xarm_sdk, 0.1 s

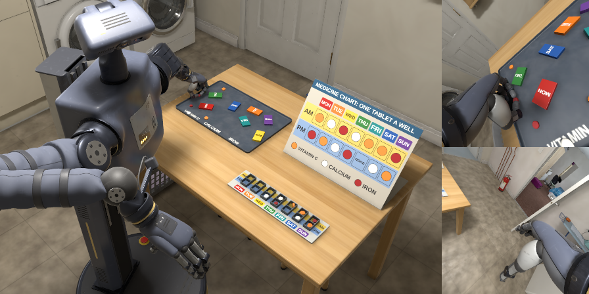R 382 -379 390, 0 0 -100, 100 0 0, 96, tips 15 -12 123, 21 106 124, 4 106 125, -13 107 122, -28 104 102. L 21 647 19, 0 0 -100, -49 -87 0, 2, tips 17 -34 106, 18 -58 108, 7 -44 68, -10 -41 60, -22 -40 55. Base. Camera 661 -912 1236, -24 70 -67, 95 33 0
right.set_servo_cartesian([382.4, -379.2, 390.2, -180.0, 0.0, 90.0])
right.set_gripper_position(850)
right.move_thumb(14.9, -12.0, 123.1)
right.move_index(21.1, 105.6, 124.2)
right.move_middle(3.9, 106.3, 125.3)
right.move_ring(-12.6, 106.7, 121.6)
right.move_little(-28.2, 104.4, 102.2)
left.set_servo_cartesian([20.9, 647.4, 19.4, -179.8, 0.1, -29.4])
left.set_gripper_position(18)
left.move_thumb(17.4, -34.0, 106.1)
left.move_index(18.3, -57.8, 107.9)
left.move_middle(6.6, -44.2, 67.6)
left.move_ring(-9.6, -41.2, 60.0)
left.move_little(-21.5, -40.3, 54.8)
base.move(0.0, 0.0, 0.0)

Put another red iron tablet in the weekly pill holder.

right.set_servo_cartesian([382.6, -379.3, 390.0, -180.0, 0.0, 90.0])
left.set_servo_cartesian([54.3, 613.2, 35.3, -179.8, 0.1, -33.9])
left.set_gripper_position(0)
left.move_thumb(17.4, -35.8, 104.4)
left.move_index(18.3, -55.5, 106.4)
left.move_middle(6.5, -44.3, 67.7)
left.move_ring(-9.6, -41.3, 59.9)
left.move_little(-21.2, -40.3, 55.0)
